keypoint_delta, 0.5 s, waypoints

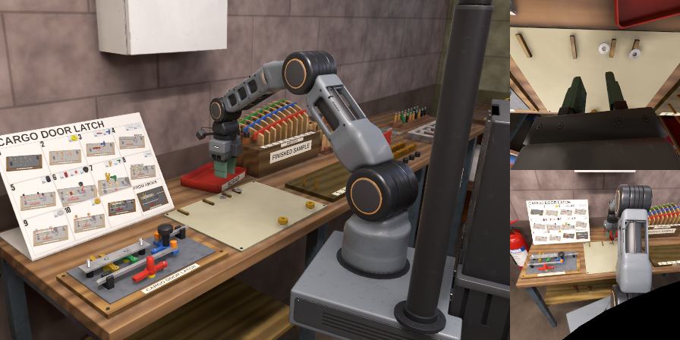R -75 464 1314, 0 100 0, 48 0 88, 34. Base. Camera 562, 1 33 94, 100 -3 0

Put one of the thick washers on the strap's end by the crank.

R538533570491499506508499494 B500500500
